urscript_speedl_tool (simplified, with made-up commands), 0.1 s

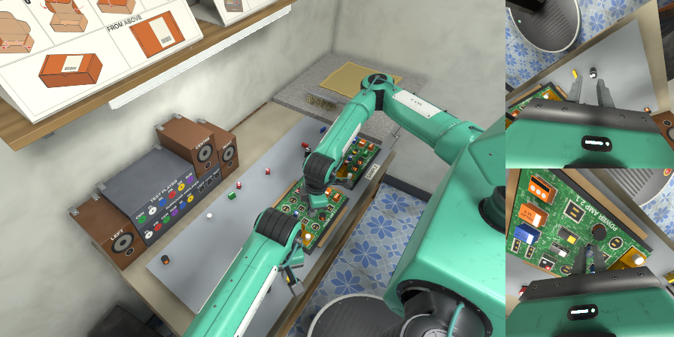R 160 813 564, 0 100 0, 12 0 -99, 14. L 27 699 297, 0 100 0, -98 0 -18, 29. Base. Camera 867, -3 73 68, 100 4 0

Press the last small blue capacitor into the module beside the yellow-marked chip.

right: speedl(in_tool([0.000, 0.000, 0.000, 0.00, 0.00, 0.00]), a=5)
right: rq_move(255)
left: speedl(in_tool([0.000, 0.000, 0.000, 0.00, 0.00, 0.00]), a=5)
left: rq_move(189)
set_base([0.000, 0.000, 0.00])
